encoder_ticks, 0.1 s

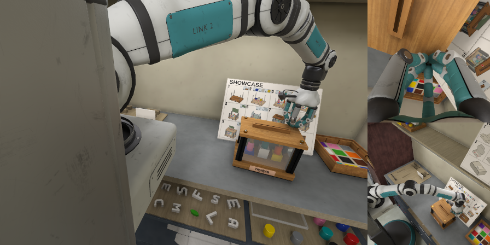R joints 43 66 45 0 69 -10, 598 -496 181, 0 0 -100, 84 -54 0, 11, tips 0 -14 145, 12 -5 145, 8 11 145, -8 10 145, -12 -4 144. Torso joints 824. Base. Camera -133 -192 486, 86 20 -46, 25 -97 6
2534,2794,2564,2049,2834,1935,11,0,-14,145,12,-5,145,8,11,145,-8,10,145,-12,-4,144,824,0,0,2048

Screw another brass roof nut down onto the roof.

2534,2795,2562,2049,2836,1668,20,0,-18,146,17,-6,147,11,15,146,-11,15,147,-17,-6,146,824,0,0,2048
